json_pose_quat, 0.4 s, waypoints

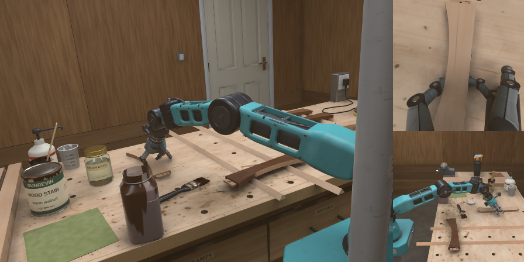R 765 281 15, 53 10 -84, 26 -96 5, 35, tips 0 -29 121, 19 76 117, 0 21 122, -19 76 117. Camera -331 564 456, 88 -39 -29, -43 -90 -9
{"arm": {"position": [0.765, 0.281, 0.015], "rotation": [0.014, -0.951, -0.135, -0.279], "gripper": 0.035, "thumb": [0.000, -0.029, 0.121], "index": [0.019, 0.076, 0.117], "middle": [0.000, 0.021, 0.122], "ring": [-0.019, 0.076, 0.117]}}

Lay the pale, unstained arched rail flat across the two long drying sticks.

{"arm": {"position": [0.764, 0.281, 0.019], "rotation": [0.013, -0.951, -0.135, -0.279], "gripper": 0.020, "thumb": [0.000, -0.004, 0.114], "index": [0.019, 0.073, 0.118], "middle": [0.000, -0.012, 0.107], "ring": [-0.019, 0.073, 0.118]}}
